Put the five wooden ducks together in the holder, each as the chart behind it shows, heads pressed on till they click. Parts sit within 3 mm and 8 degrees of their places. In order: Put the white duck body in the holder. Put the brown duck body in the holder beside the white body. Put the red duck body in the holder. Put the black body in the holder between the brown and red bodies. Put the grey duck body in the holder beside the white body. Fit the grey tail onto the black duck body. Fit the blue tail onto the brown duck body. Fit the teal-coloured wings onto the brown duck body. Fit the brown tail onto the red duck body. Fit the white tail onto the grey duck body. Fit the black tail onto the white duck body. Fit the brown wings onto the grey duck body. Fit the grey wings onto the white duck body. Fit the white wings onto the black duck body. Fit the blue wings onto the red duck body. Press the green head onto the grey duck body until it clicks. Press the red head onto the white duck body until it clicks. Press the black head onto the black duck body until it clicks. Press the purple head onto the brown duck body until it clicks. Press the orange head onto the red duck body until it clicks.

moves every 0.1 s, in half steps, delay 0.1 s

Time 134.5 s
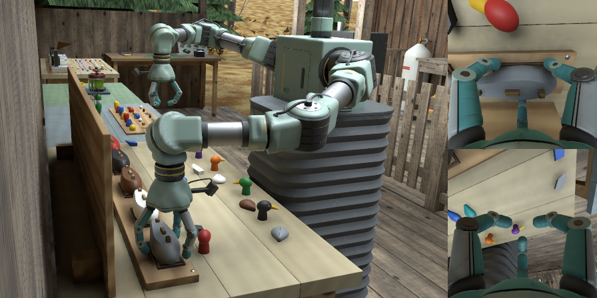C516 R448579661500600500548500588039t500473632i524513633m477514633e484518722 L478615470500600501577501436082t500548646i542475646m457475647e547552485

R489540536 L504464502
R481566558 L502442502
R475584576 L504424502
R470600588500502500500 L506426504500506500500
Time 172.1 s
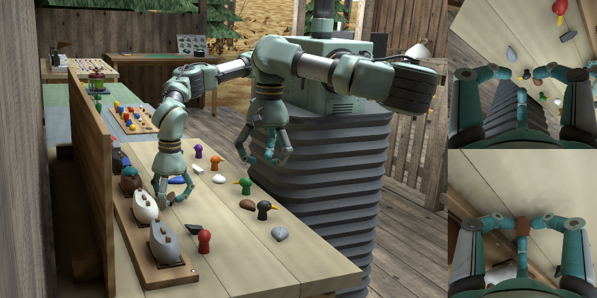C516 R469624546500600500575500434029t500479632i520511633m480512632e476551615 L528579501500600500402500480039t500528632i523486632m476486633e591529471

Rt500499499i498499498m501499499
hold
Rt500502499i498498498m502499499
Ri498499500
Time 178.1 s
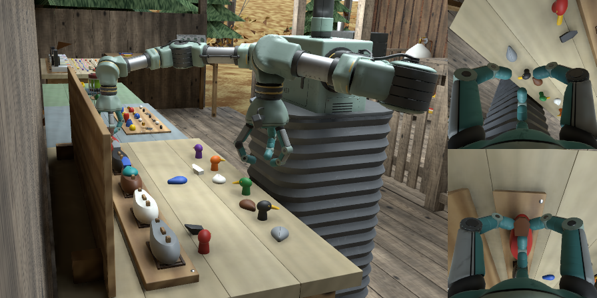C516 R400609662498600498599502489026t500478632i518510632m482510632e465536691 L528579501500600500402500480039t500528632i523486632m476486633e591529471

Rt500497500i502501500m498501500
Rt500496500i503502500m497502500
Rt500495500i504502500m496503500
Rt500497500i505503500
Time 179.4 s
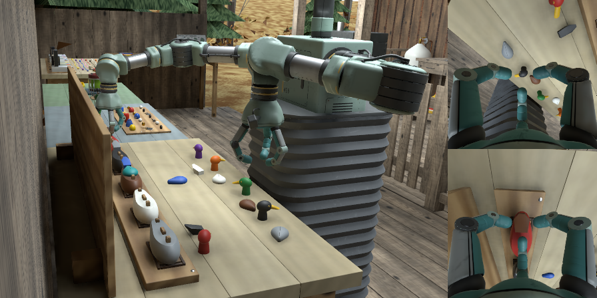C516 R400606662498600498599502489039t500472632i524514632m476514633e465535691 L525581508500600500402500480039t500528632i523486632m476486633e584529471

R516450504 L443538651
R540450509500498498500i504502503 L445540655e331528555
R570448511500496498500 L443540657
R606446518500492498500 L443540657
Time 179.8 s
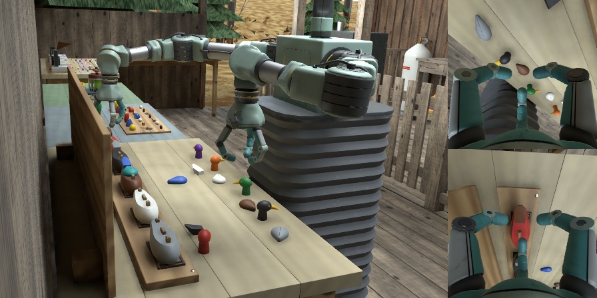C516 R402598663498600498599502489053t500466635i530517636m470518636e466530694 L516587531500600499402500480039t500528632i523486632m476486633e560533477

R636448522500490498500 L445540657
R656452525500490498500 L445540657
R666456525502488498500 L443540655
R670458525502488498500 L443542655
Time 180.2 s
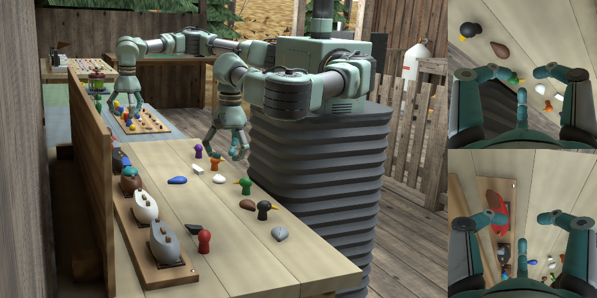C516 R420591666499600498600501494054t500466635i530517636m470518637e475525712 L507594555501600499402500480039t500528632i523486632m476486633e534539492

R670458525502488498500 L443542653
R668460525502488498500 L443542653
R662462523500488498500e569500567 L443540651
R646466521500490496500 L445542647e434540645
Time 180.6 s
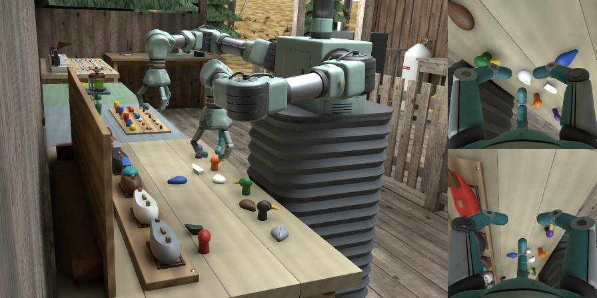C516 R446584670499600499600501500054t500466635i530517636m470518637e488524727 L497601580501600499402501480039t500528632i523486632m476486633e516545513

R624470516500492496500 L450546637
R584480511 L458548615
L468548589
L479544560
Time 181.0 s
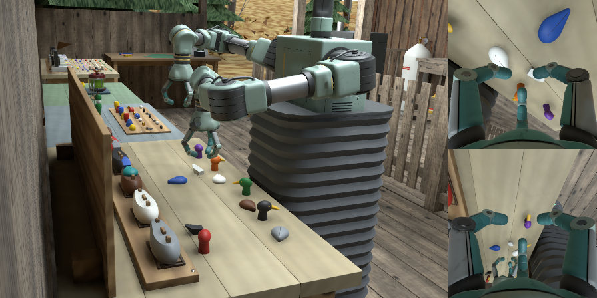C516 R466580673500600499600500505054t500466635i530517636m470518637e497525736 L489608603501600499402501480039t500528632i523486632m476486633e506550535

L487538534
L496524516
hold
hold
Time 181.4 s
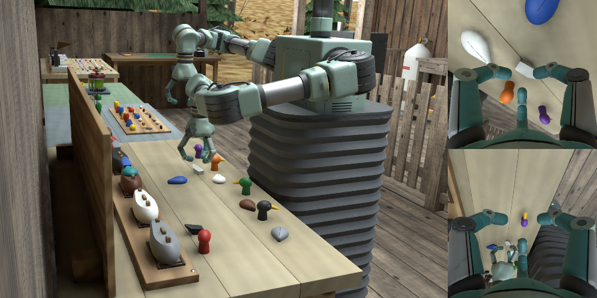C516 R468579673501600500600499505054t500466635i530517636m470518637e498525736 L486615610501600500402501480039t500528632i523486632m476486633e505555543

hold
hold
hold
L502498498
R504496494 L502498496
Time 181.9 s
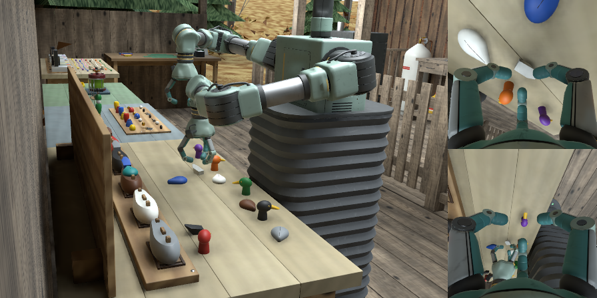C516 R468579673501600499600499505054t500466635i530517636m470518637e498525736 L486616611500600500402500480039t500528632i523486632m476486633e505555543

hold
R504496494
hold
hold
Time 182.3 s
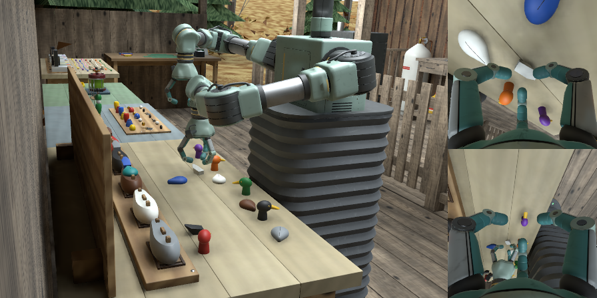C516 R468579672501600500600499505054t500466635i530517636m470518637e498525736 L486616611500600500402500480039t500528632i523486632m476486633e505555543

hold
L502510498500498500500
L502522496500496500500
L502536496
L502540496
L502534498
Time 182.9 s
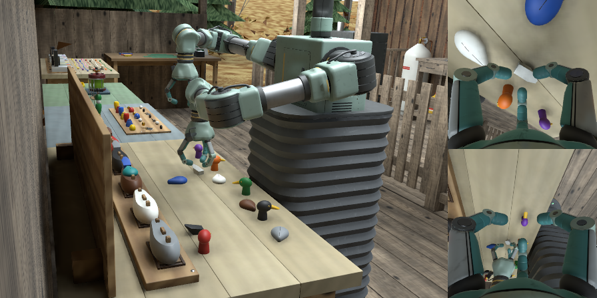C516 R468579672501600499600499505054t500466635i530517636m470518637e497525736 L486619610500600500402500479039t500528632i523486632m476486633e506557543

L502528498
hold
hold
hold
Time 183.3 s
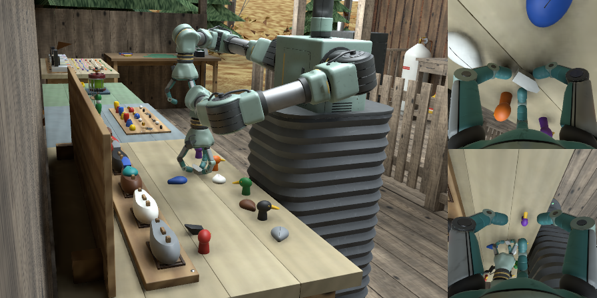C516 R468579672501600499600499505054t500466635i530517636m470518637e497525736 L485624610500600500402500478039t500528632i523486632m476486633e507561543

Lt500496500i497502500m503502500
Lt500495500i496503500m504503500
Lm504503500
Lt500497500i496503500m504503500
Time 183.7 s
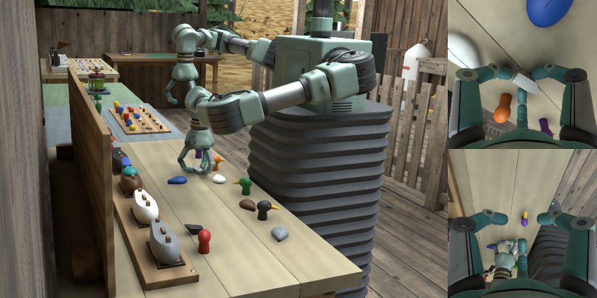C516 R468579672501600499600499505054t500466635i530517636m470518637e497525736 L485624610500600500402500478034t500524632i522487632m478487633e507561543

Lt500497500i497502500m503502500
Lt500497500
Lt500501499i498501499m502501499
Lt500501499m502501498
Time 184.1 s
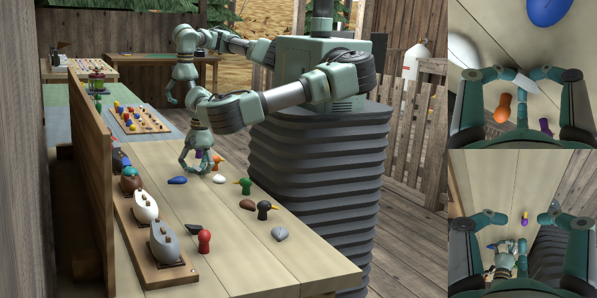C516 R468579672501600499600499505054t500466635i530517636m470518637e497525736 L485624610500600500402500478026t500521633i518490633m482489633e507561543

Lt500499499i497501499m504502498
Lm503502499
Li498501500
Lm501502500
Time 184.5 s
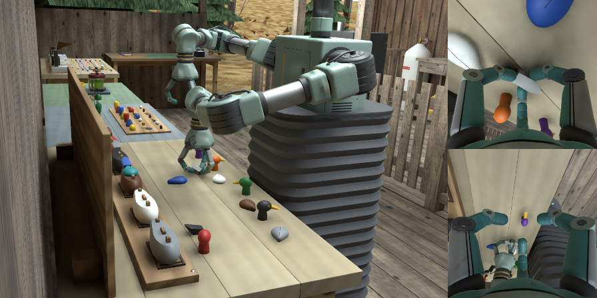C516 R468579672501600499600499505054t500466635i530517636m470518637e497525736 L485624610500600500402500478025t500522632i517490632m483490632e507561543

Li499501499
hold
hold
L502478500
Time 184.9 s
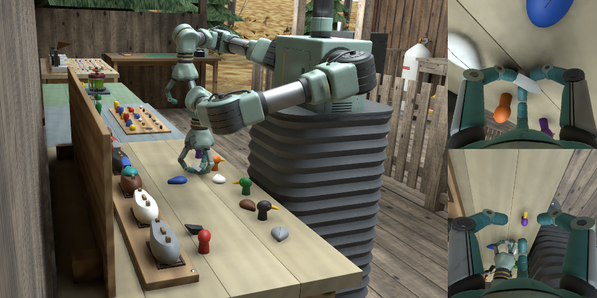C516 R468579672501600499600499505054t500466635i530517636m470518637e497525736 L485624610500600500402500478025t500522632i516490632m483490633e507561543

L502458498
L502436494
L500426486
L498424472500502500500
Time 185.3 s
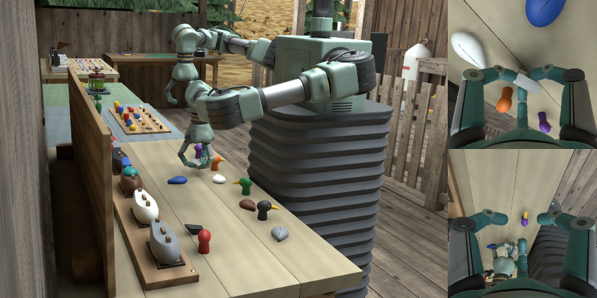C516 R468579672501600499600499505054t500466635i530517636m470518637e497525736 L485618610500600500402500478025t500522632i516490632m483490633e506558543

L497428454500504500500
L495438430500508500500i500501500m502502499
L494450408500510500500
L490466384500512500500e532472405
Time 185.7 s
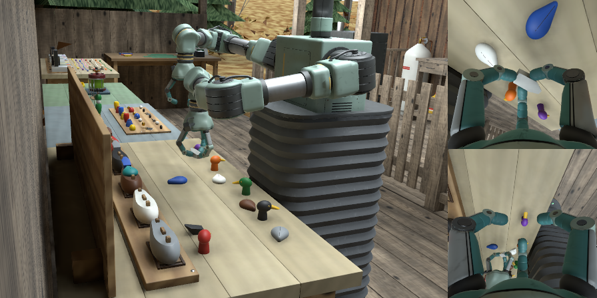C516 R468579672501600499600499505054t500466635i530517636m470518637e497525736 L484607602500600500402500481025t500522632i517491632m483490633e506549537

L486478364500512500500e544480393
L485490348500514500500
L483494338500514500500
L483496334500516500500
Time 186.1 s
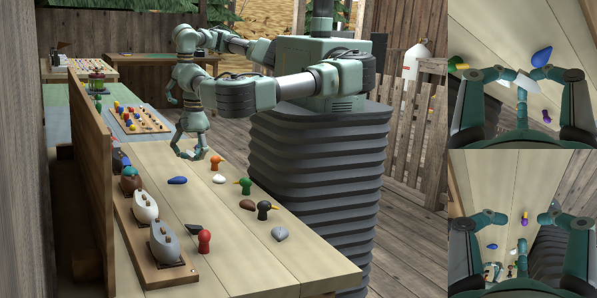C516 R468579672501600499600499505054t500466635i530517636m470518637e497525736 L482604581500600500401500488025t500522632i517491632m483490633e512545521

L485496332500516500500
L483496332500516500500
L483496330498516500500
L483496330500516500500
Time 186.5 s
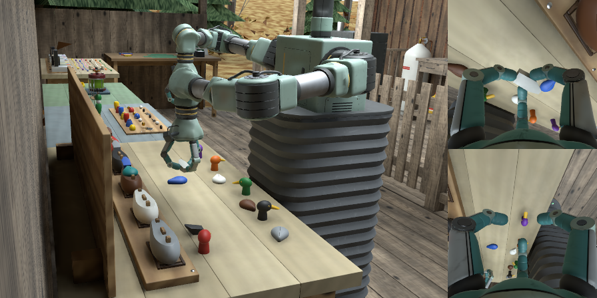C516 R468579672501600499600499505054t500466635i530517636m470518637e498525736 L478604555500600500400500497025t500522632i517491632m483490633e523542503

L483498330498516500500
L483498330500516500500
L483496332500516502500
L485496332500516502500
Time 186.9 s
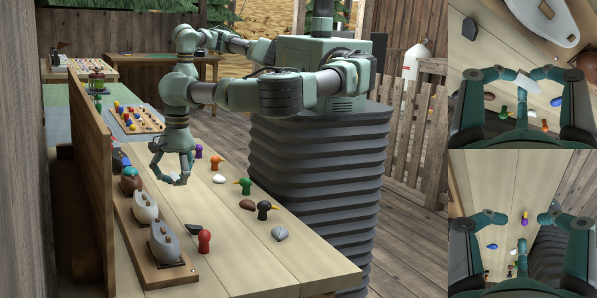C516 R468579672501600499600499505054t500466635i530517636m470518637e498525736 L475604528501600500400501505025t500522632i517491632m483490633e533538492

L485496332500516502500
L485496338498516500500
L485498346498516500500
L486498368498514500500
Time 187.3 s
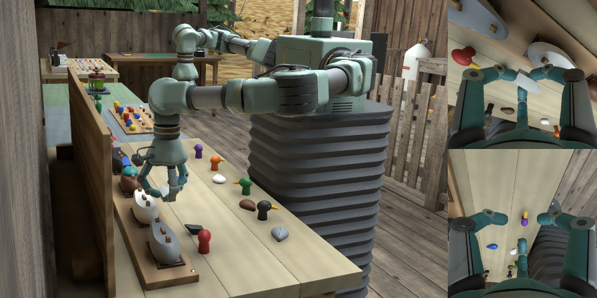C516 R468579672501600499600499505054t500466635i530517636m470518637e498525736 L472604502501600500401500514025t500522632i517491632m483490633e540536487

L490496392500510502500
L495496430
L499496464500504502500
hold
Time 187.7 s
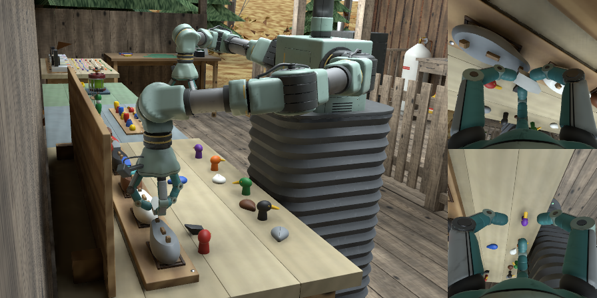C516 R468579672501600500600499505054t500466635i530517636m470518637e498525736 L470604485500600501402500519025t500522632i517491632m483490633e540535487

hold
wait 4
L504498502
hold
hold
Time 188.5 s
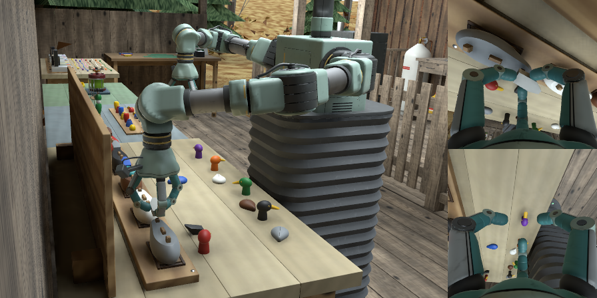C516 R468579672501600500600499505054t500466635i530517636m470518637e498525736 L469604485500600500402500520025t500522632i517491632m483490633e540535487

hold
L504506500500498500500
L504514502500496500500
L504518502
L504516502
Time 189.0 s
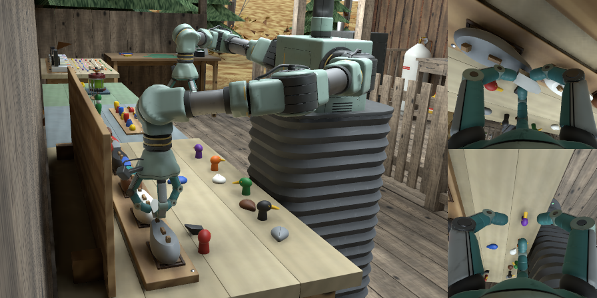C516 R468579672501600500600499505054t500466635i530517636m470518637e498525736 L470605485500600500402500519025t500522632i517491632m483490633e540536487

L504514500
L504512500
L502510500
L502506500
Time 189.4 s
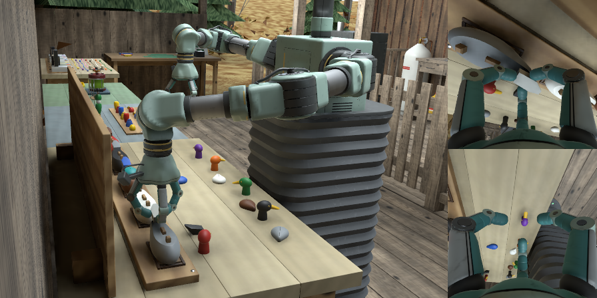C516 R468579672501600500600499505054t500466635i530517636m470518637e498525736 L470608485500600500402500518025t500522632i517491632m483490633e540537487

hold
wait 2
Lm501502499
Lt500499500m500501500
Lt500501500i501500500m499500500
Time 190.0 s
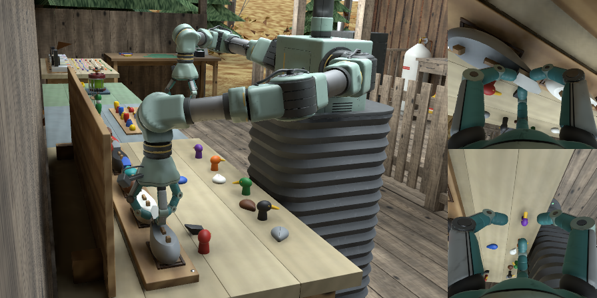C516 R468579672501600500600499505054t500466635i530517636m470518637e498525736 L470609485500600500402500518025t500522632i517491632m483490633e540538488

Lt500502500i502499500m498499500
Lt500504500i503498500m497498500
Lt500505500i504497500m496498500
Li505496500m495497500
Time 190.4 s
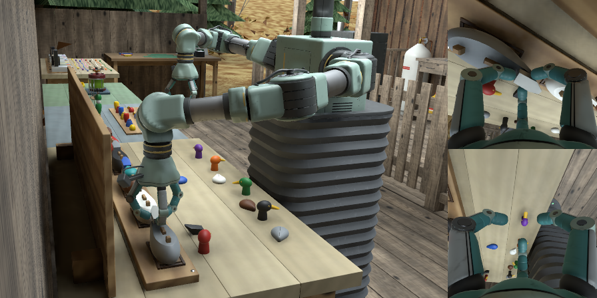C516 R468579672501600500600499505054t500466635i530517636m470518637e498525736 L470609485500600500402500518030t500525633i519490632m481489633e540538488

Lt500502500
hold
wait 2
L504488500
L504476500
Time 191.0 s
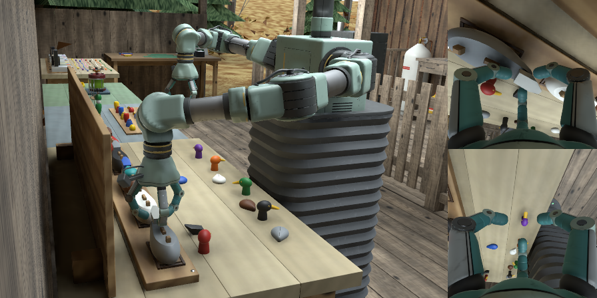C516 R468579672501600500600499505054t500466635i530517636m470518637e498525736 L470609485500600500402500518039t500528633i523486632m476486633e540538488

L504460500
L504448502
L506450502500502500500
L508458506500504500500
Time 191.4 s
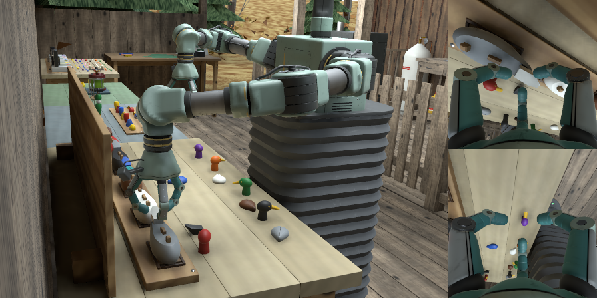C516 R468579672501600500600499505054t500466635i530517636m470518637e498525736 L470604485500600500402500518039t500528633i523486632m476486633e540535487

L514472510500508500500
L522482516500514500500
L537498531500526500500
L557514549500540500500
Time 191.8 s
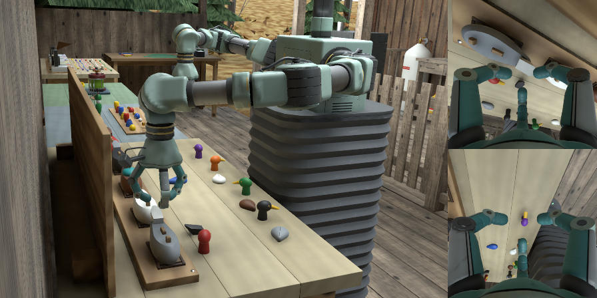C516 R468579672501600499600499505054t500466635i530517636m470518637e498525736 L471599486500600500402500522039t500528633i523486632m476486633e542532486

L577536567500554500500
L587552576500562500500
L581562571500558498500e542534479
L567562559502550498500e530538487
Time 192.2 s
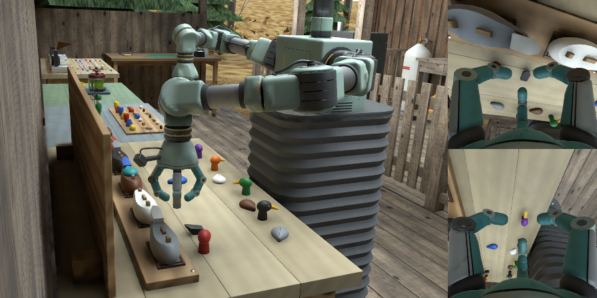C516 R468579672501600499600499505054t500466635i530517636m470518637e498525736 L481603495500600500411500546039t500528633i523486632m476486633e550533481

L547560543502534498500
L530550527502522500500
L516534514
L510518506
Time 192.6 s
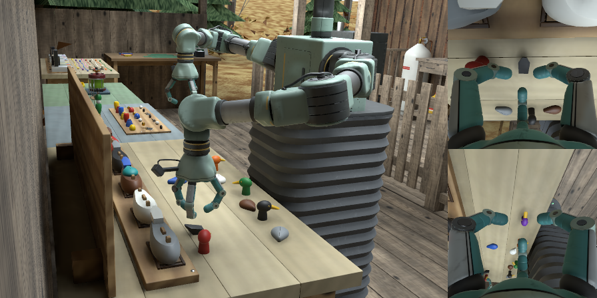C516 R468579672501600499600499505054t500466635i530517636m470518637e498525736 L489612503501600500423501564039t500528633i523486632m476486633e554539479

hold
hold
hold
L500510500
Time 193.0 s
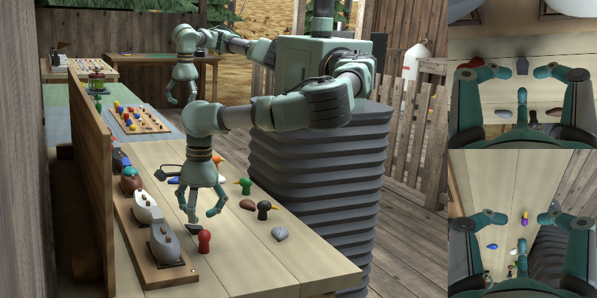C516 R468579672501600500600499505054t500466635i530517636m470518637e498525736 L491616504500600500425500566039t500528633i523486632m476486633e555540479

L500524500
L500536500
L502540498
L502534498
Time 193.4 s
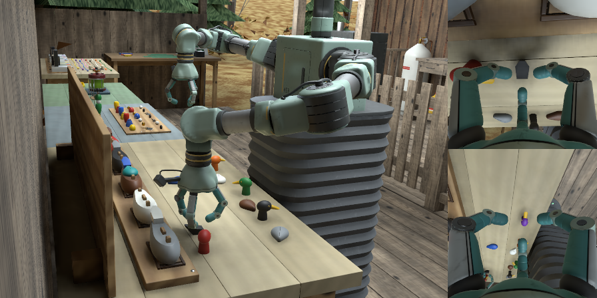C516 R468579672501600500600499505054t500466635i530517636m470518637e498525736 L490620504500600500425500566039t500528633i523486632m476486633e554542480

L502528500
L502516500
hold
hold
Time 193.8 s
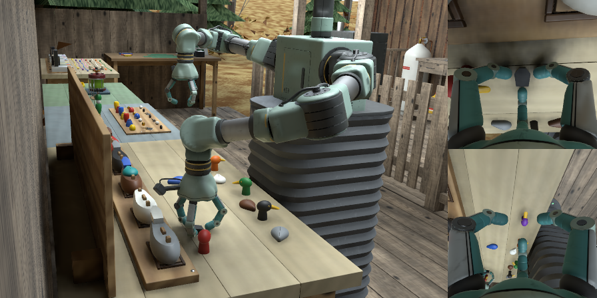C516 R468579672501600500600499505054t500466635i530517636m470518637e498525736 L490624504500600500425500566039t500528633i523486632m476486633e554545480

Lt500494500i497502501m504502500
Lt500493500i496502501m505503500
Li496502500
Lt500497500i495503500m504502500
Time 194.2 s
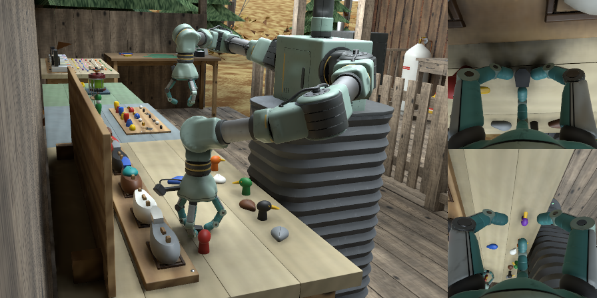C516 R468579672501600500600499505054t500466635i530517636m470518637e498525736 L490624504500600500425500566031t500523633i521488633m480488633e554545480

Lt500502499i499501499m501500499
Lt500501499i498502498m503501498
hold
Lt500498500i498501499m502502499
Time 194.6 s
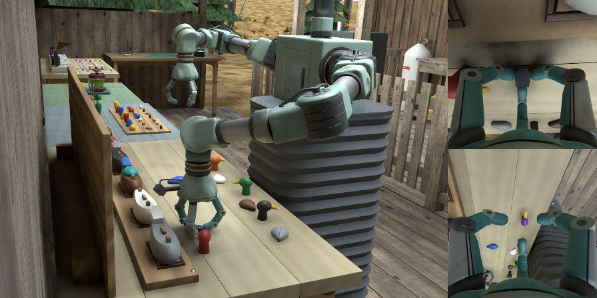C516 R468579672501600500600499505054t500466635i530517636m470518637e498525736 L490624504500600500425500566028t500523632i519489632m482489632e554545480

hold
Lm501501500
Li498501500
Lm502500500
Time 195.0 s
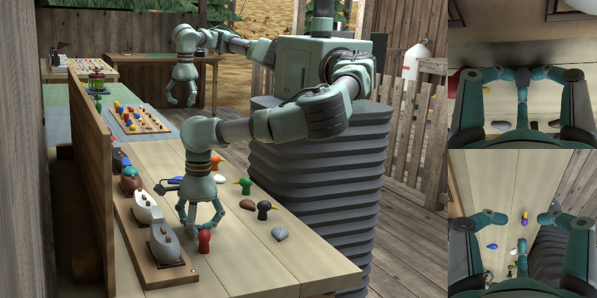C516 R468579672501600500600499505054t500466635i530517636m470518637e498525736 L490624504500600500425500566026t500522632i518490632m483490632e554545480

Lt500499499
L502492500
L502482500i498502499
L500466502498502500500
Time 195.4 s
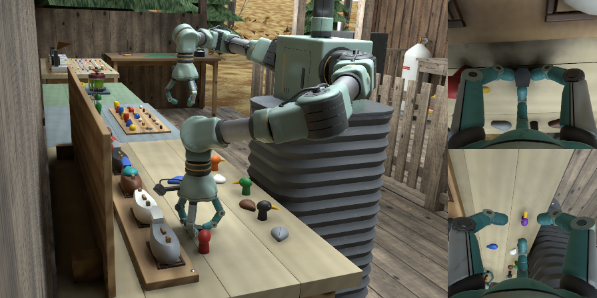C516 R468579672501600500600499505054t500466635i530517636m470518637e498525736 L490624504500600500425500566025t500522632i518490632m483490632e554545480

L496446504498506500500
L488430510500518502500
L474422520500532502500
L457426529500552502500
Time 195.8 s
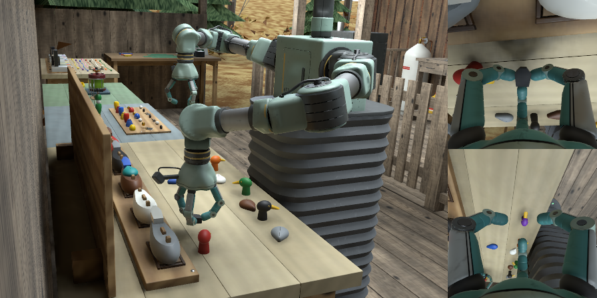C516 R468579672501600500600499505054t500466635i530517636m470518637e498525736 L489618504500600500427500568025t500522632i518490632m484490632e553541480

L441436541500568500500
L429450549500584502500
L417462557502596502500
L409470562502606502500
